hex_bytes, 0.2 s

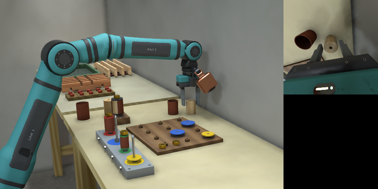R 187 464 1706, 0 100 0, 96 0 26, 54. Camera 517, -1 24 97, 100 5 0

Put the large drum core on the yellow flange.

7FF7FE808800800800822
